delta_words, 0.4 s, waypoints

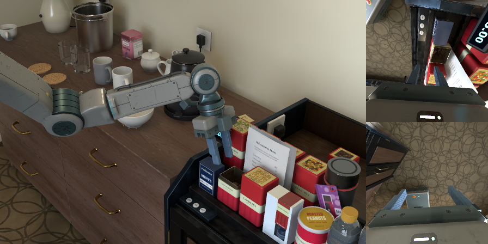R 100 652 367, 0 100 0, -6 0 -100, 110. L 108 742 1036, 24 94 -25, 72 0 70, 36. Camera 1736, 0 53 85, 100 -1 0

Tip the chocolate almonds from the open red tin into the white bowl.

R right 0 L right 14 down 92 away 8 cw 3
